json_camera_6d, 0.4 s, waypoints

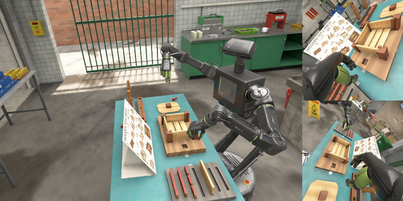R 125 -156 1466, 6 87 50, -13 50 -86, 46, tips 15 16 124, 24 77 125, 6 77 125, -10 40 66, -21 39 59. L 251 205 1126, 4 86 50, 90 18 -40, 20, tips 15 -29 125, 23 -64 125, 6 -64 126, -10 -40 66, -21 -39 59. Base. Camera 903, -6 -87 -49
{"right": {"position": [0.125, -0.156, 1.466], "rotation": [0.990, 0.015, -0.143, -0.132, 0.499, -0.856], "gripper": 0.046, "thumb": [0.015, 0.016, 0.124], "index": [0.024, 0.077, 0.125], "middle": [0.006, 0.077, 0.125], "ring": [-0.010, 0.040, 0.066], "little": [-0.021, 0.039, 0.059]}, "left": {"position": [0.251, 0.205, 1.126], "rotation": [0.434, -0.467, 0.770, 0.900, 0.183, -0.396], "gripper": 0.020, "thumb": [0.015, -0.029, 0.125], "index": [0.023, -0.064, 0.125], "middle": [0.006, -0.064, 0.126], "ring": [-0.010, -0.040, 0.066], "little": [-0.021, -0.039, 0.059]}, "base": [0.000, 0.000, 0.000]}

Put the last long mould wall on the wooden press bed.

{"right": {"position": [0.124, -0.156, 1.465], "rotation": [0.990, 0.015, -0.143, -0.132, 0.500, -0.856], "gripper": 0.046, "thumb": [0.015, 0.016, 0.124], "index": [0.024, 0.077, 0.125], "middle": [0.006, 0.077, 0.125], "ring": [-0.010, 0.040, 0.067], "little": [-0.021, 0.039, 0.059]}, "left": {"position": [0.272, 0.304, 1.002], "rotation": [-0.032, -0.493, 0.870, 0.998, -0.064, 0.000], "gripper": 0.020, "thumb": [0.015, -0.029, 0.125], "index": [0.023, -0.065, 0.126], "middle": [0.006, -0.064, 0.126], "ring": [-0.010, -0.040, 0.066], "little": [-0.021, -0.039, 0.060]}, "base": [0.000, 0.000, 0.000]}
